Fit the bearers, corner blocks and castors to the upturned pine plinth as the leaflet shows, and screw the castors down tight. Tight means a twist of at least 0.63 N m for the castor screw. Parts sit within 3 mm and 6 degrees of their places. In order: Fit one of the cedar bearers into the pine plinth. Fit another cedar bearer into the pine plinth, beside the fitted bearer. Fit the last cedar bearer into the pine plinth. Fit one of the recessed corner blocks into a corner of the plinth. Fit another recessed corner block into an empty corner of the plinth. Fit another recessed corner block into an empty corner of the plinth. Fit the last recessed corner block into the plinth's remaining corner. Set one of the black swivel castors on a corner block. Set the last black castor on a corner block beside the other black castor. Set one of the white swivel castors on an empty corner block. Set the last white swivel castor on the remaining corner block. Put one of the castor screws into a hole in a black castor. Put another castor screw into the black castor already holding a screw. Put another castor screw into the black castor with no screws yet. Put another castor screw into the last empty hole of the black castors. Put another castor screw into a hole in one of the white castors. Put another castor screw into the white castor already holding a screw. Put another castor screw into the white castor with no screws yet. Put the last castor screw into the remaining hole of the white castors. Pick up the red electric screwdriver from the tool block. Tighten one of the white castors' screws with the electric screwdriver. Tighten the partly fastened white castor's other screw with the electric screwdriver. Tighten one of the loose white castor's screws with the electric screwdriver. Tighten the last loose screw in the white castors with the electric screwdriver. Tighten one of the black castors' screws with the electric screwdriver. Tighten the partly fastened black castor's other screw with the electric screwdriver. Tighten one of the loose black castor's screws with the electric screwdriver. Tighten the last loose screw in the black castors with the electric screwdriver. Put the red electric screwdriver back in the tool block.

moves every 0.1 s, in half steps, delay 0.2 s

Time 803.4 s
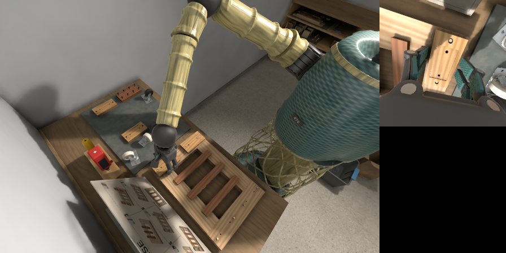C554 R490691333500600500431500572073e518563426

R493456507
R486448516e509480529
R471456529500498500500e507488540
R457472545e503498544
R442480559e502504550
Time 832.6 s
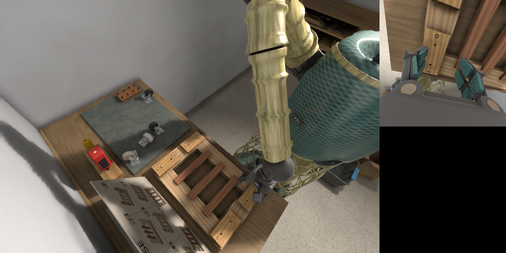C554 R572680306500600501431499572069e544535386

R398490576500500500497e464506605
R396490576e466508609
R394490579500500502497e472510608
R394490579e478512605
R394490579500500502497e482516605
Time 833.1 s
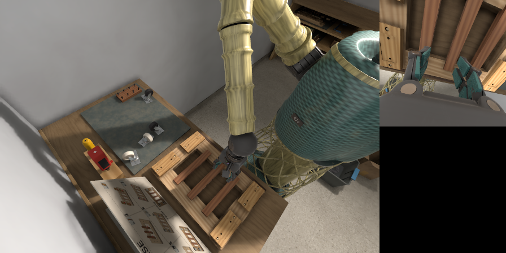C554 R546678325501600501430500572061e534537414

R394490577e485518600
R392490579e489520596
R392488579e493524593
R394490577500500500495
R394490577
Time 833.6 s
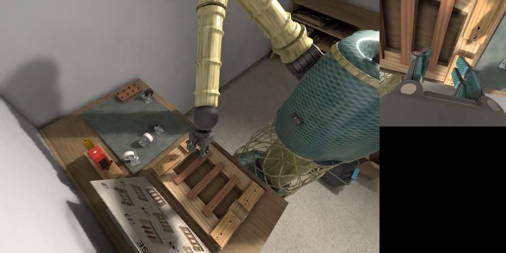C554 R517675347500600500430500572057e530543442

R394490577500500502497e500524570
R398488574e499528564
R403490569e500526554
R415492562e501522542
R426494553502500502497e500520532
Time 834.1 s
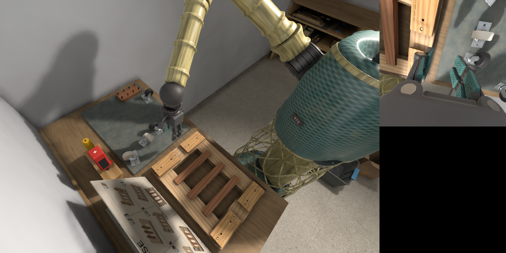C554 R490673367501600499430501572050e530551462

R441496543
R454502534
R466508522500500502500
R478512515
R489514507
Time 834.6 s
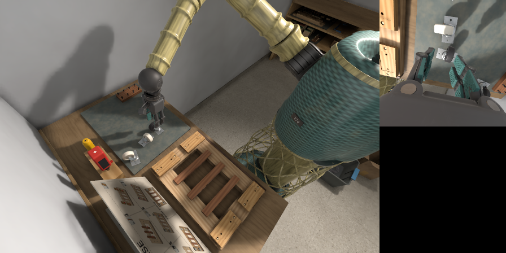C554 R472672380500600500430500572047e529555468

R498514500
R500512498
R500510498
hold
R502502500
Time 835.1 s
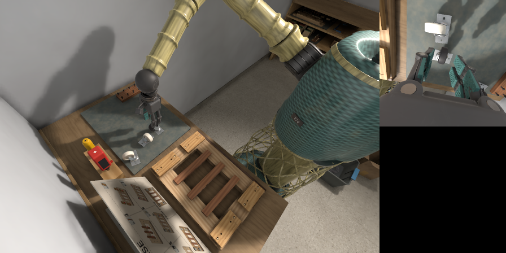C554 R470676381500600500430500572047e528557467

hold
hold
hold
R502508500e496510504
R502518500
R502536500
